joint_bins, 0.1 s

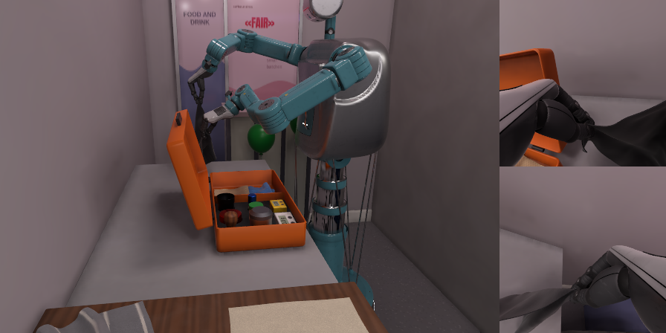R joints 113 30 -107 98 72 -89 101, 537 -173 1115, -8 1 -100, 83 -56 -7, 0, tips 15 39 126, 21 51 126, 4 48 126. L joints 63 8 -80 99 7 -98 124, 522 -27 1004, 39 -32 -86, -78 -62 -12, 0, tips 14 -39 125, 21 -49 125, 4 -49 126. Torso joints 376. Base. Camera 543 1402 1340, -13 -94 -31, -99 14 0

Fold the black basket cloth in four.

127 134 128 134 124 134 123 0 128 128 128 128 128 128 128 128 128 131 130 131 130 137 131 117 0 128 128 128 128 128 128 128 128 128 128 128 128 128
